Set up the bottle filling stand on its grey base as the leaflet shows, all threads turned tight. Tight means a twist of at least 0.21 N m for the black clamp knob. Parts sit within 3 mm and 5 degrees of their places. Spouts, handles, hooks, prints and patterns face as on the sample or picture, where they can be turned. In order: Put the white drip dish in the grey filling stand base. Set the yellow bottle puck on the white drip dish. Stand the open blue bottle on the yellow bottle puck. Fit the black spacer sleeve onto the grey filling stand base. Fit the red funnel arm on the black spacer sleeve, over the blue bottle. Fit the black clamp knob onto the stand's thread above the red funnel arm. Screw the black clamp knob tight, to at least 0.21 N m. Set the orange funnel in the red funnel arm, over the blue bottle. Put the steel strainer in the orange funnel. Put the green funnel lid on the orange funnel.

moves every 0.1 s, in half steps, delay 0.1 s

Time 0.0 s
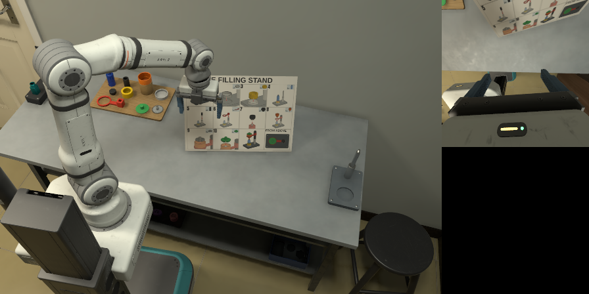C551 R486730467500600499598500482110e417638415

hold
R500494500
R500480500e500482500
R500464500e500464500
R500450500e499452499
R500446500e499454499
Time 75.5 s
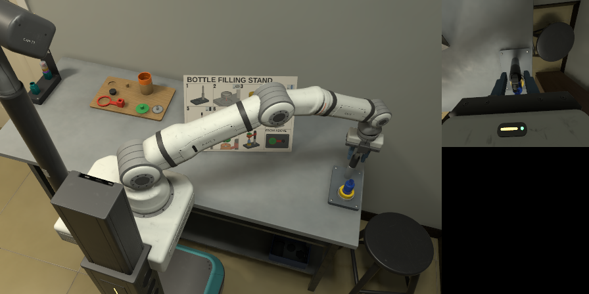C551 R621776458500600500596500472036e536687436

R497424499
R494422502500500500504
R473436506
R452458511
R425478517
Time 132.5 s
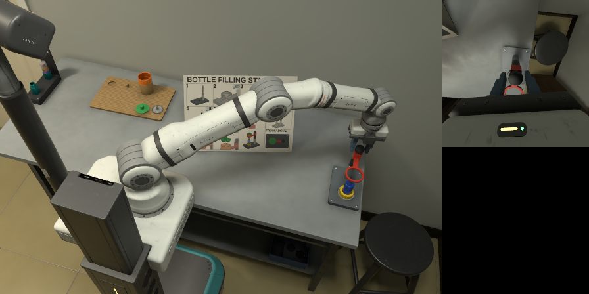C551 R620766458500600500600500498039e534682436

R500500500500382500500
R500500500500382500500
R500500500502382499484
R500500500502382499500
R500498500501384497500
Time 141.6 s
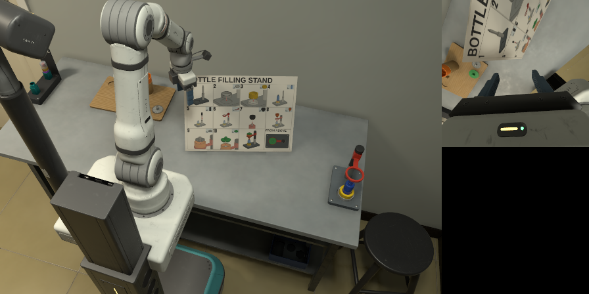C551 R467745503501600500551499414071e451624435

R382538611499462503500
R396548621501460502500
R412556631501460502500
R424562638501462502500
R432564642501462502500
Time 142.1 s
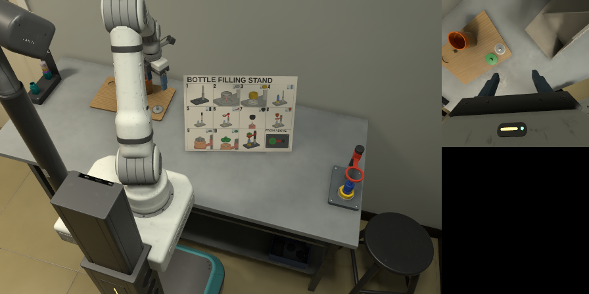C551 R441756532501600499577499436071e443634460

R433564641501462502500
R436562637501462502500
R439560628501464502500
R450556608503470501500
R460552584503478501500
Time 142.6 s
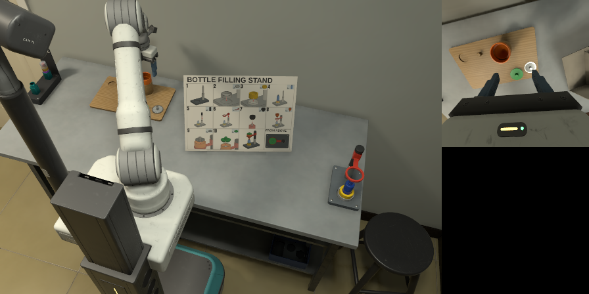C551 R425771565500600499593499464071e435657488

R479542551503486501500
R490534524
R498522508
R499512503
R501506502
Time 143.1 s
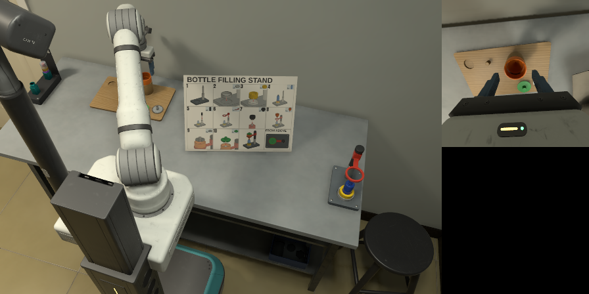C551 R421780574500600500596500472071e432670497

hold
R500500500
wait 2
R500514500
R501528502
R501538502
R501538502
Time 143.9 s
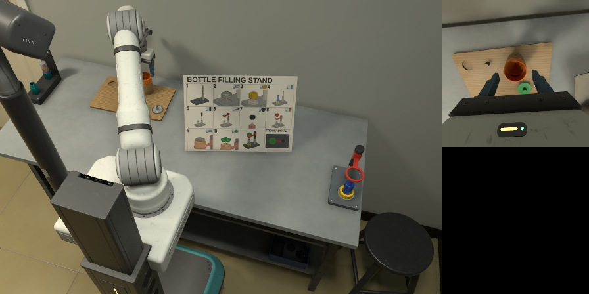C551 R421783574500600500596500472071e432672498

R500532500
R500522500500502500480
R500514500
R500508500500500500500
hold
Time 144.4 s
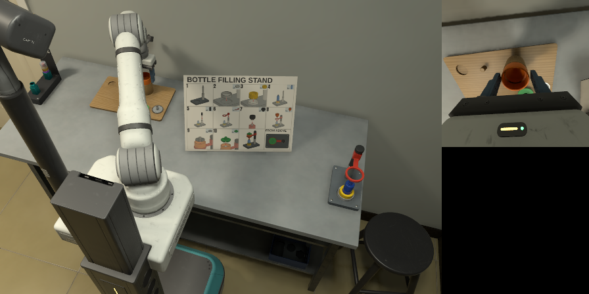C551 R421791574500600500596500471060e431676501

hold
hold
R500500500500500500493
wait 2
R500480500
R502458499500500500504
R504428492
R512410478
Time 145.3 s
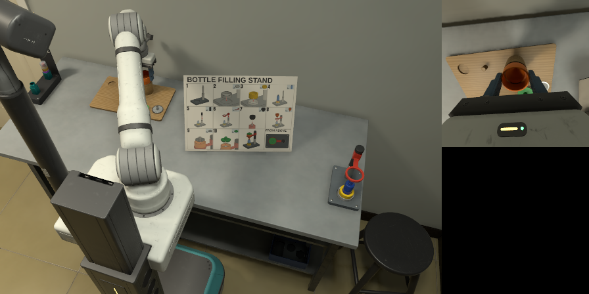C551 R421787575500600500596500472056e432674500

R524392457
R537382437
R544374422
R546370418
R547368415
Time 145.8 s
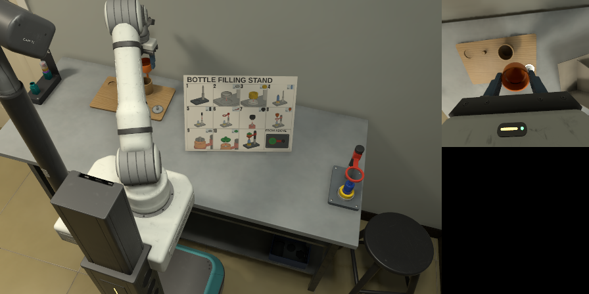C551 R428760563500600501596500472056e436652484

R552370417
R564376416
R578386416
R601404420
R621424426
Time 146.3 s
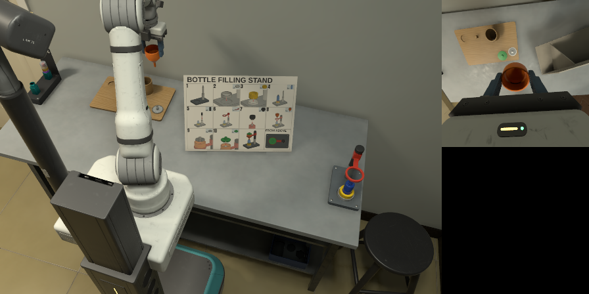C551 R443729542500600501596500471056e444632457

R640450435
R650470443
R656488448
R659496453
R661502452
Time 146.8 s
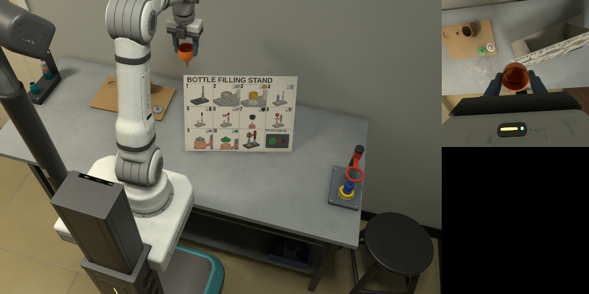C551 R476717525499600500596501471056e453626441

R660504450
R658510444
R654514439
R651522430
R645528422
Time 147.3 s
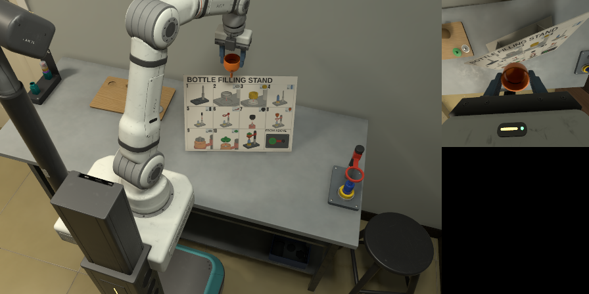C551 R515718512499600500596501471056e465628441

R639534413
R634540410501500497500
R632544406
R630546403
R629546401
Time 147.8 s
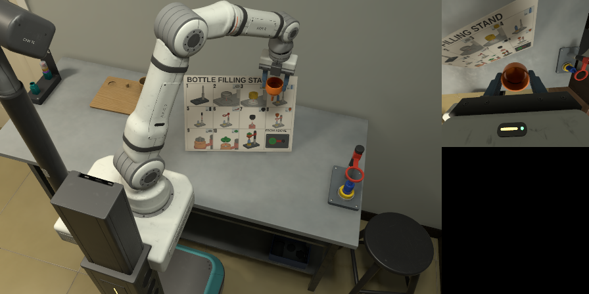C551 R549726490500600500596501471056e480632439

R629546401
R628546400
R628546400
R626548401
R627548402
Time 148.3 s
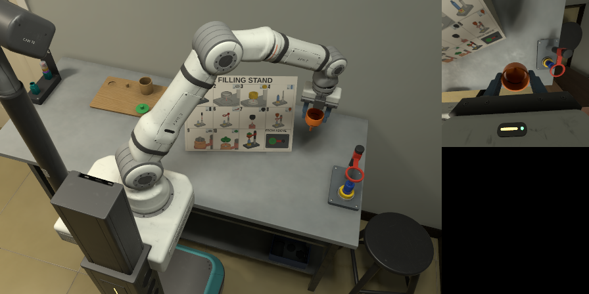C551 R581737466499600500596501471056e501642435

R622546406
R614544411
R595540426
R573540444
R543536467
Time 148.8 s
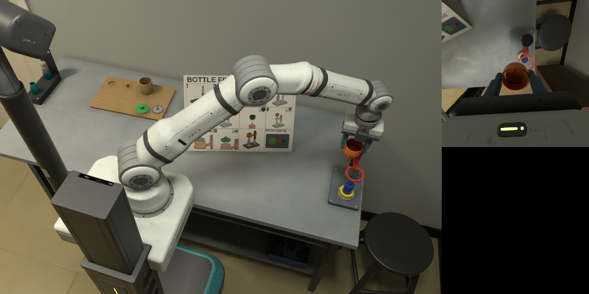C551 R609748443499600500596501471056e523660427

R519532485
R505520497
R502512499
hold
hold
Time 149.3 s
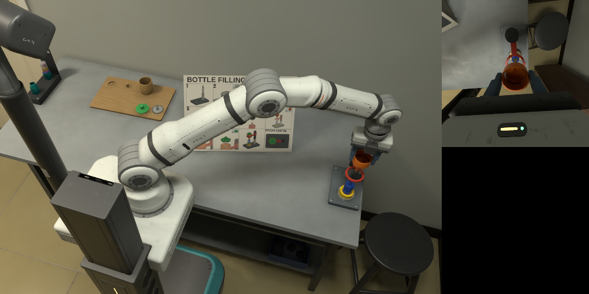C551 R615755439500600500596500471056e528667426

hold
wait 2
R500512500
R497524499
R497534499
R500534500499500498500
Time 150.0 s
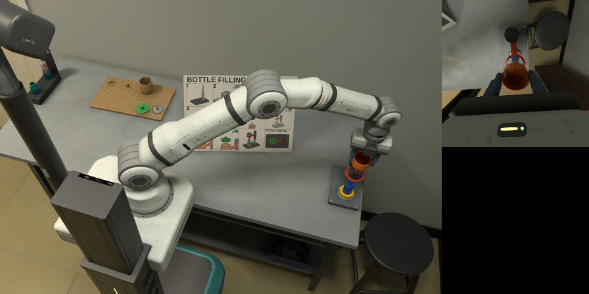C551 R615757439500600500596500471056e528668426

R500534500
R500534500
R500532500
R500526500
R500514500
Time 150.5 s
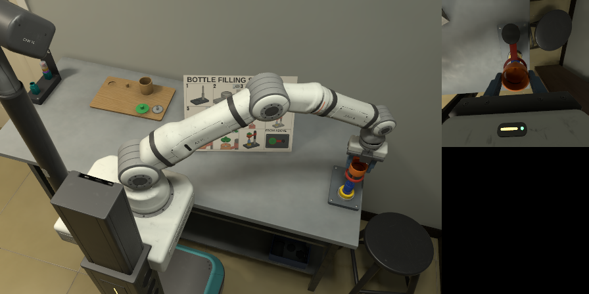C551 R615766439501600499596499471056e530671426

hold
hold
R500500500
R500504500
R500508500
R500510500
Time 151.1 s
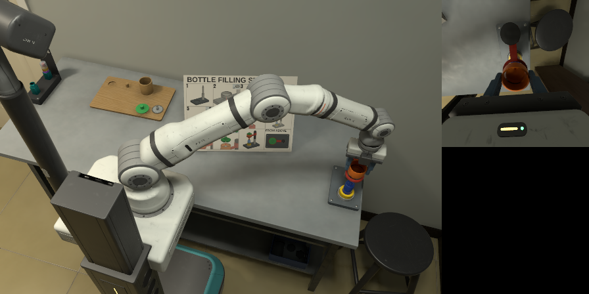C551 R615768439501600500596499471056e530672426

R500510500
R500510500
R499512498
R499510498
R500508500
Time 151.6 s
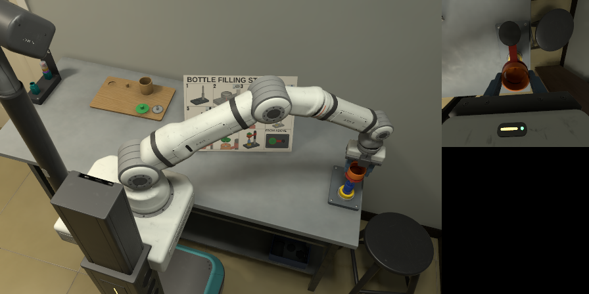C551 R615771439501600500596499471056e531673426

R500504500
hold
hold
R500500500
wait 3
R500500500500500500511
hold
